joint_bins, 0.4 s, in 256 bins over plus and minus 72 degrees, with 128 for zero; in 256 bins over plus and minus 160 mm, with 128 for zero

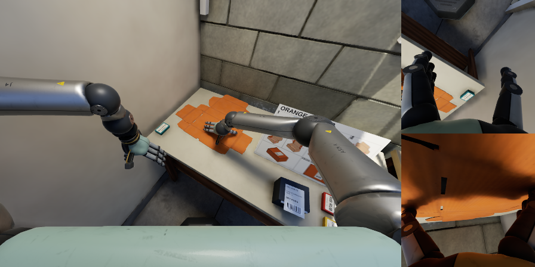R joints 71 23 -103 75 -41 -43 54, 703 -131 807, 61 -9 -78, 23 97 7, 126, tips 0 -103 124, 23 103 128, 0 102 129, -23 100 130. L joints 115 51 -120 133 -72 5 80, 393 233 982, -1 -1 -100, -2 100 -1, 126, tips 0 76 145, 23 -74 147, 0 -74 147, -23 -74 147. Torso joints 774. Base. Head 0 52. Camera 129 1 1494, 62 0 -79, 0 -100 0

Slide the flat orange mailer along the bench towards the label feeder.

122 129 134 143 115 111 142 255 128 128 128 128 128 128 128 128 128 128 128 128 128 128 128 128 128 128 128 255 128 128 128 128 128 128 128 128 128 128 128 128 128 128 128 128 128 128
